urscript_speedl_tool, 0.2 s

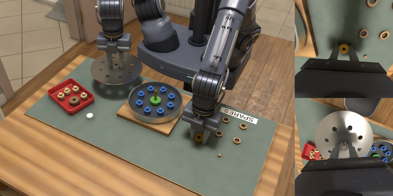R -118 709 929, 0 100 0, 99 0 -11, 29. L 159 799 660, 0 100 0, 87 0 -49, 31. Base. Camera 822, -1 69 73, 100 1 0

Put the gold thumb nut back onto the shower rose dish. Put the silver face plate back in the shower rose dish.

speedl(in_tool([-0.119, 0.168, -0.054, 0.00, 0.00, 0.00]), a=5) # right
rq_move(255) # right
speedl(in_tool([0.000, 0.000, 0.000, 0.00, 0.00, 0.00]), a=5) # left
rq_move(255) # left
set_base([0.000, 0.000, 0.00])
